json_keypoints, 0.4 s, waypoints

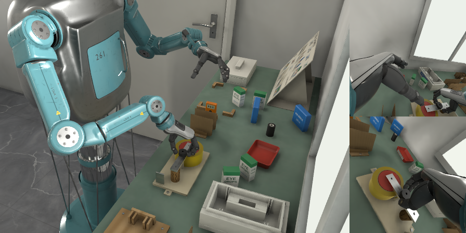R 441 -65 91, -1 1 -100, 94 34 -1, 31, tips 16 23 124, 24 70 125, 6 70 125. L 450 162 282, 15 -83 -53, -99 -12 -10, 96, tips 15 12 123, 21 -106 124, 4 -106 125. Base. Camera 759 -917 846, -32 77 -56, 92 39 2
{"right": {"points": [442.2, -65.5, 211.1, 417.1, -73.6, 91.3, 465.3, -55.9, 91.0], "thumb": [15.6, 23.3, 124.2], "index": [23.9, 69.5, 125.0], "middle": [6.3, 69.7, 124.7]}, "left": {"points": [431.6, 262.5, 346.0, 392.6, 155.5, 276.8, 507.2, 169.4, 287.8], "thumb": [15.2, 11.9, 123.1], "index": [21.2, -105.6, 124.3], "middle": [4.1, -106.2, 125.3]}, "base": [0.0, 0.0, 0.000]}

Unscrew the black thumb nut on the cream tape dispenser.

{"right": {"points": [441.8, -65.4, 211.6, 420.8, -50.2, 91.5, 463.4, -81.0, 91.7], "thumb": [15.7, 23.1, 124.2], "index": [23.5, 70.2, 125.0], "middle": [6.3, 70.7, 124.7]}, "left": {"points": [431.7, 262.8, 345.9, 392.6, 155.8, 276.7, 507.3, 169.7, 287.7]}, "base": [0.0, 0.1, 0.000]}
